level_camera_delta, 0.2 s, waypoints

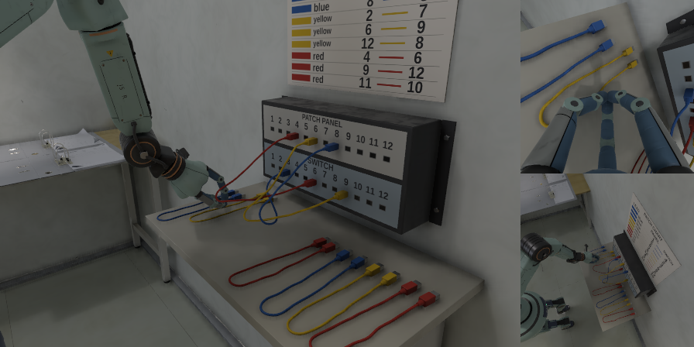R -107 369 854, 57 69 44, 81 -36 -47, 0, tips 0 -7 147, 7 4 147, -6 4 148. Base. Camera 414, -1 34 94, 100 3 0

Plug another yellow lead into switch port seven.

R502501502501500500500t500505498i495497497m507496496 B500500500
